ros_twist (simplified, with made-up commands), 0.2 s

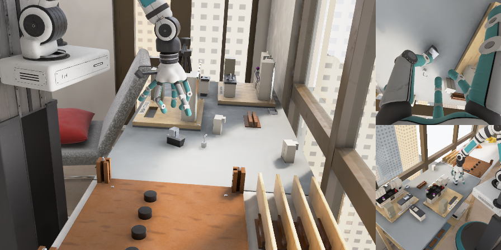R 463 105 110, 7 2 -100, 39 92 5, 47, tips 0 -33 146, 113 -36 129, 19 25 146, -18 25 146, -112 -36 130. Base. Camera 927 -974 518, -33 87 -37, 93 36 4

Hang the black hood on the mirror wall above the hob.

twist: {linear: {x: 0.072, y: -0.087, z: -0.066}, angular: {x: -0.06, y: 0.20, z: 0.46}}
gripper: {position: 0.048}
thumb: {thumb_x: 0.000, thumb_y: 0.000, thumb_z: 0.000}
index: {index_x: 0.000, index_y: 0.000, index_z: 0.000}
middle: {middle_x: 0.000, middle_y: 0.000, middle_z: 0.000}
ring: {ring_x: 0.000, ring_y: 0.000, ring_z: 0.000}
little: {little_x: 0.000, little_y: 0.000, little_z: 0.000}
cmd_vel: {linear: {x: 0.000, y: 0.000}, angular: {z: 0.00}}
